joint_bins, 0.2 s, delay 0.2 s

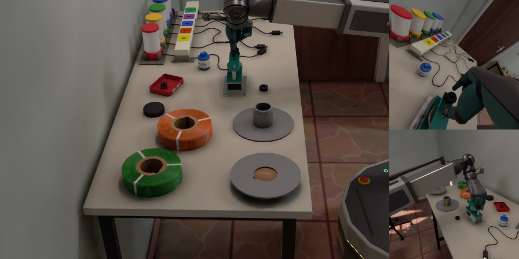R joints -7 102 179 -38 -108 94, 689 -35 111, 1 0 -100, -14 -99 0, 19, tips 15 20 122, 15 74 123, 7 34 82, -8 30 73, -18 31 66. Torso joints 489. Base. Camera 756 1606 954, 4 -82 -57, -100 0 -6

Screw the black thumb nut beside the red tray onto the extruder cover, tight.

136 131 99 154 174 51 55 128 128 128 128 128 128 128 129 129 128 128 129 128 128 128 128 128 128 128
